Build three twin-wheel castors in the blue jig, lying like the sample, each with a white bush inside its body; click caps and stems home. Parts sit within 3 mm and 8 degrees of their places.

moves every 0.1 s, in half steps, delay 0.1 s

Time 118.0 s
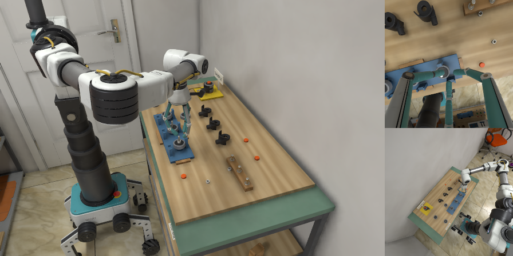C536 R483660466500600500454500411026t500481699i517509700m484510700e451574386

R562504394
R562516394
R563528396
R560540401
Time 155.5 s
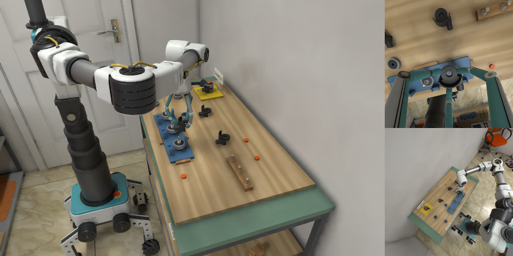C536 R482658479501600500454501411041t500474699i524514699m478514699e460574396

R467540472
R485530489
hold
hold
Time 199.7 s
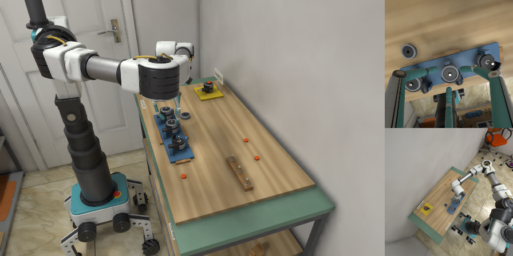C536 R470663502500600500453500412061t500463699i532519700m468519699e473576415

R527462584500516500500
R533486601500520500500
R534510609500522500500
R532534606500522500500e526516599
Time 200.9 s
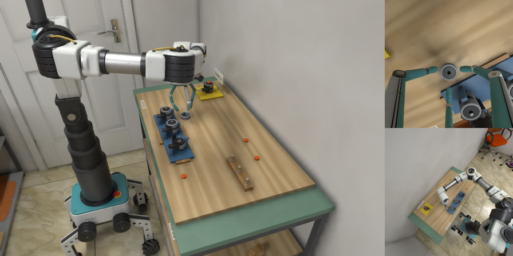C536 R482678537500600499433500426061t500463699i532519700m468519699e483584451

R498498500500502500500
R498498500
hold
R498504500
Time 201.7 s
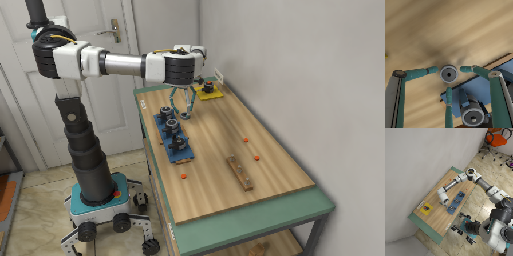C536 R482681537500600499433500426061t500463699i532519700m468519699e482586451

hold
hold
hold
Rt500502500i498498500m502499500
Rt500504500i496497500m504498500
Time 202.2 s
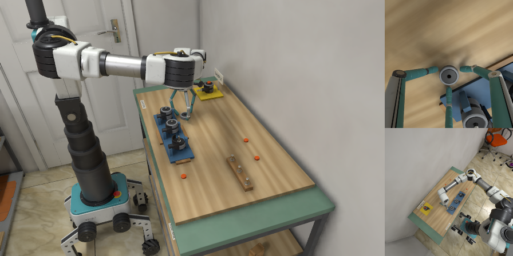C536 R482684537500600500433500426061t500463699i532519700m468519699e482588451

Rt500504500i496497500m504498500
Rt500504500i495497500m504497500
Rt500504500i495498500m504497500
Rt500504500i495498500m504498500
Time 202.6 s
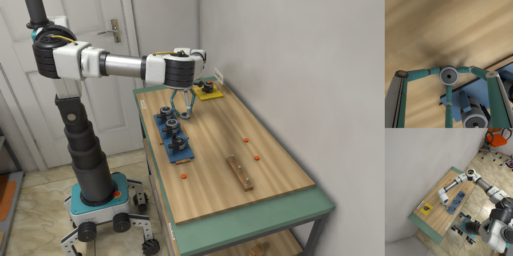C536 R482684537500600500433500426050t500468699i527515700m473516699e482588451

Rt500499500i499499499m501500500
Rt500506499i492495498m508495498
Rt500512497i484490495m516491495
Rt500517495i478488493m521488493
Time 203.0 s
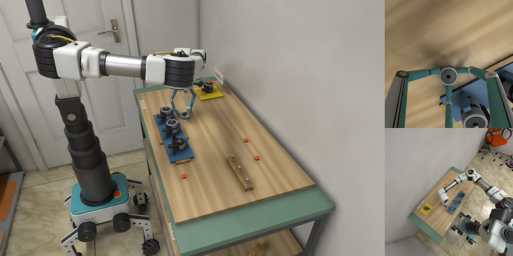C536 R482684537500600500433500426046t500470699i525514699m475515699e482588451

hold
Rt500515496m520487494
Rt500514497
hold
hold
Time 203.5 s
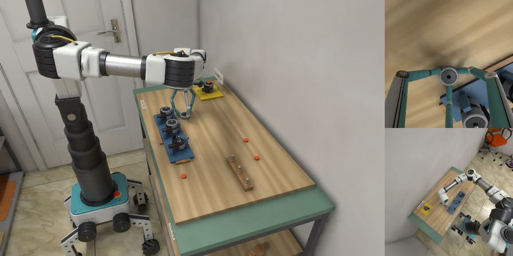C536 R482684537500600500433500426044t500471698i524514699m476515699e482588451

R498476500
R499454496
R498424480500498500500
R495408460500494500500
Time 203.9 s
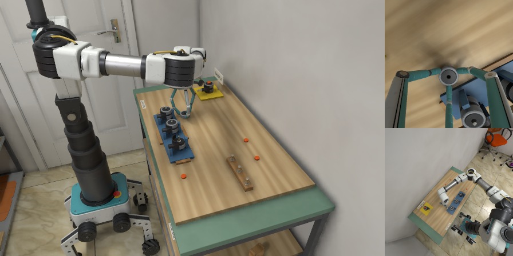C536 R482681537500600500433500426044t500471698i524514699m475515699e482586450

R493406430498490500500
R491414406498488500500e482448402
R489430388498486500500
R489444377500486500500
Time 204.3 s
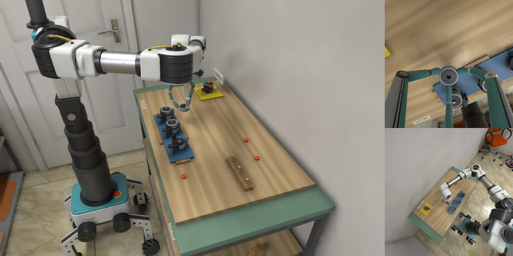C536 R482665526500600500436500423044t500471698i524514699m475515699e481578438

R488458372498486502500
R489468369498484502500
R489480367498484500500m519486493
R489490367498484500500
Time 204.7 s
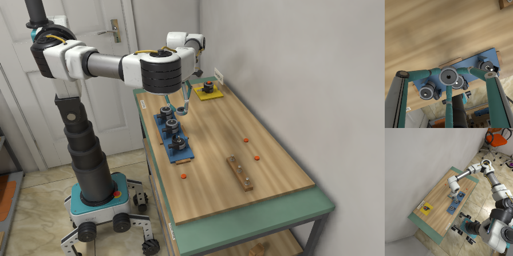C536 R480657503500600501443501417044t500471698i524514699m475515699e473573415

R488502374498486500500
R489516386498486500500
R492530418498490500500e439510429
R495536450498494500500
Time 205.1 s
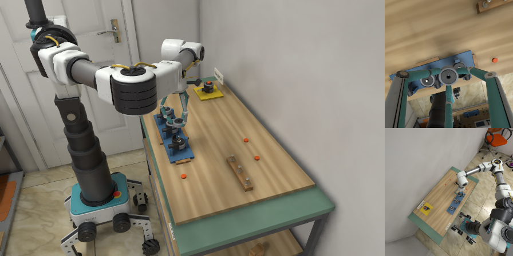C536 R479657480500600501452501413044t500471698i524514699m475514699e459575394

R498526480
hold
hold
hold
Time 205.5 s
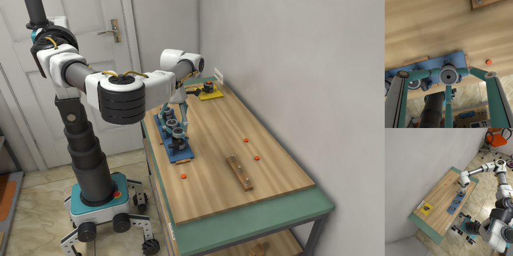C536 R478662473500600500454500411044t500471698i524514699m475514699e455576389

hold
R498500502
R498502500500498500500m520488494
R498504500
R498506500
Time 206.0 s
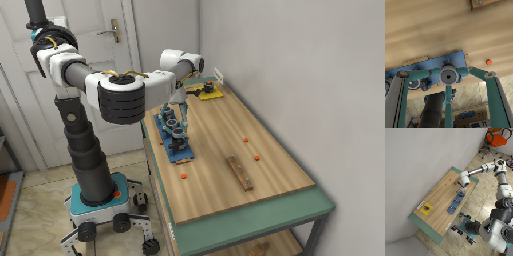C536 R478663473500600500454500411044t500471698i524514699m475514699e455576390

R497508503
R497510503
R496510501
R498510500
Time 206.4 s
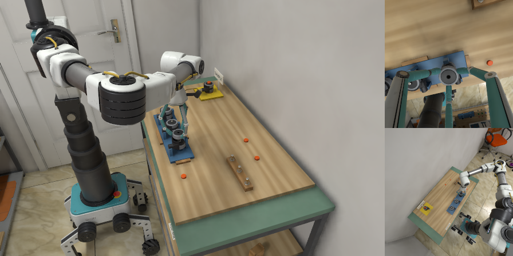C536 R478665473500600500455500411044t500471698i524514699m475514699e455577390

R498510500
R498510500
R498510500
R498508502
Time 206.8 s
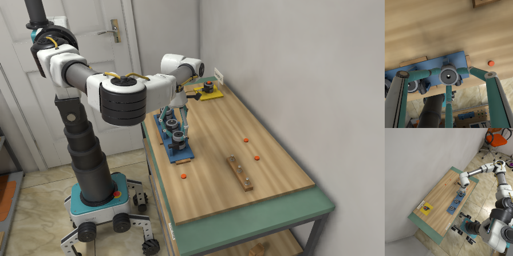C536 R478667473500600500455500411044t500471698i524514699m475514699e455577390

R497504503
hold
hold
hold
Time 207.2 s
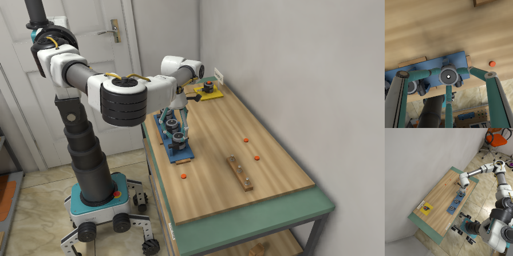C536 R478668473500600500455500411044t500471698i524514699m475514699e455578390

Rt500511498i485491496m515490496
Rt500504499i495497499m505497499
Rt500499500i501500500m499500500
Rt500499500i501501500m499501500
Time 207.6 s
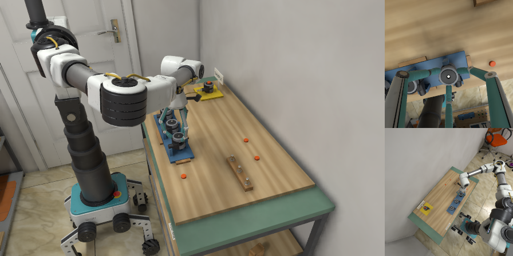C536 R478668473500600500455500411046t500470699i525514699m475515699e455578390

Rt500499500i501501500m499501500
Rt500498500i501501500m498501500
Rt500495500i505503500m496502500
Ri505503500m496502500
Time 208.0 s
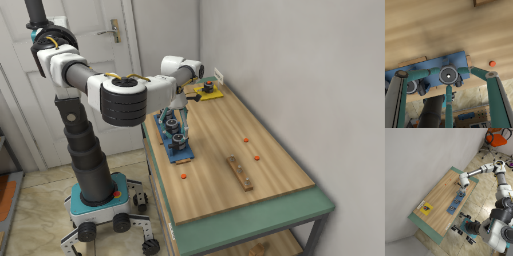C536 R478668473500600500455500411051t500467699i527516699m472516699e455578390

Ri504502500
Rt500499501m498501500
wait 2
R498496500
R498486500
R498476500
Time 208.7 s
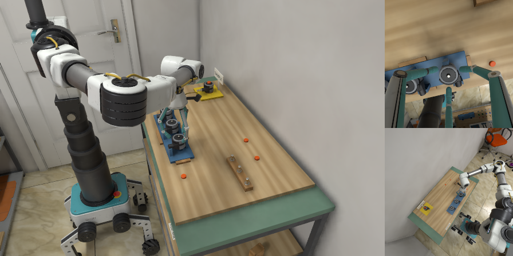C536 R478668473500600500455500411060t500463700i531518699m468518699e455578390

R498478502
hold
hold
hold
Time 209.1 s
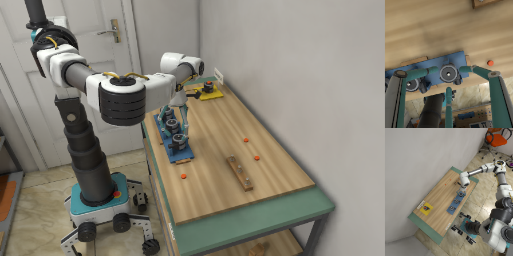C536 R478665473500600500455500411060t500463700i531518699m468518699e455577390

R510484498t500503500i498499500m502499500
R526470496t500509500i493496500m507496500
R557466491t500512500i490494500m510494500
R585470487t500505500i491495500m510494500
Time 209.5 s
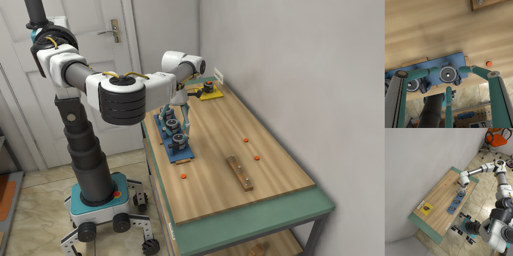C536 R480663473500600500455500411053t500468700i529517699m471517699e455576389

R611480482t500505500i496498500m504498500e513490513
R620488479t500502500
R626496478t500508498i493496498m506497498
R626504478t500501500i499499500m501499500
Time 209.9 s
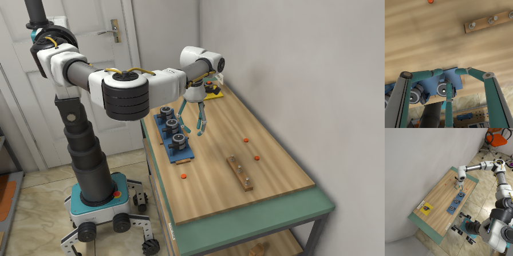C536 R498659470499600500455500411035t500476700i520512699m479512699e457575392

R626508478t500504499i495497499m504497499
R626514478t500498501i503501501m498501501
R624518479501502496500
R622524479i503502501e539512557
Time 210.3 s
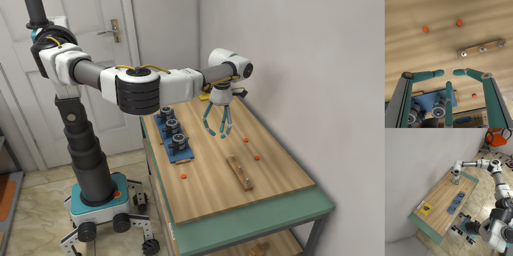C536 R521661466499600500455499411026t500480699i516509699m483510698e464576400

R620532479t500499500
R616542480
R602556481
R585564485
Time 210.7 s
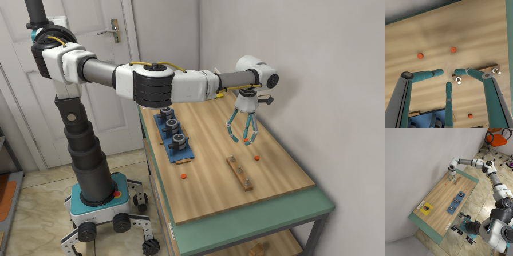C536 R543667462499600501454500411032t500478699i519511700m481511699e471579411

R555564490
R528556496
R508534498
R500514500
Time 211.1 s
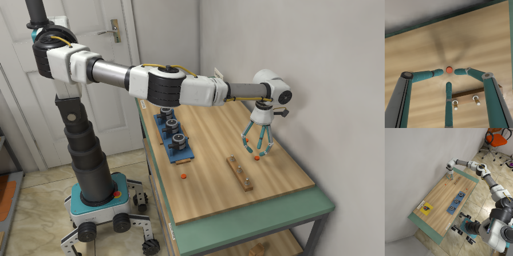C536 R555678460499600501454500411032t500478699i519511700m481511699e476586422

hold
hold
hold
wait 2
R496494501
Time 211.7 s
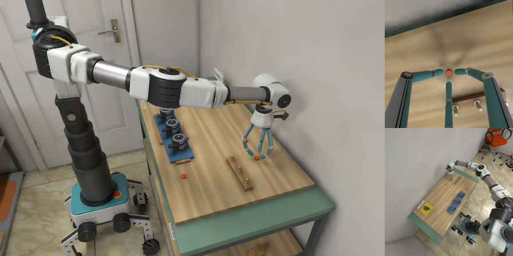C536 R556681460500600500454501411032t500478699i519511700m481511699e476587423

hold
hold
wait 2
R497500503
R497504503
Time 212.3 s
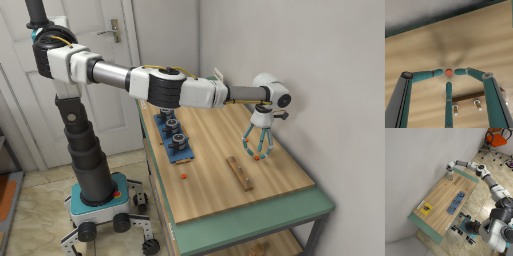C536 R556680459500600500454501411032t500478699i519511700m481511699e476587422

R497506503
R498506500
R498506500
R496508501
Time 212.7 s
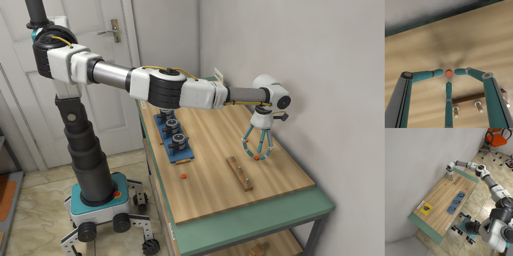C536 R556682460500600500454501411032t500478699i519511700m481511699e476588423

R497508503
R497508503498498500500
R496506501
R496506501
